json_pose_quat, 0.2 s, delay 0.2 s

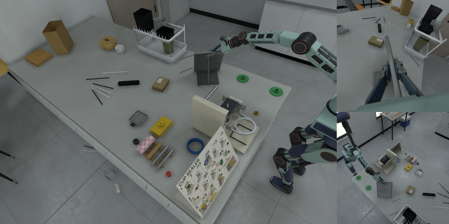R 904 106 279, 75 31 -58, 61 -65 45, 14. Base. Camera 110 1146 1243, 51 -36 -78, -69 -72 -11
{"arm": {"position": [0.904, 0.106, 0.279], "rotation": [0.043, 0.787, 0.414, 0.455], "gripper": 0.014}, "base": [0.000, 0.000, 0.000]}

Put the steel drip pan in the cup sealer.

{"arm": {"position": [0.902, 0.107, 0.278], "rotation": [0.044, 0.786, 0.415, 0.456], "gripper": 0.000}}
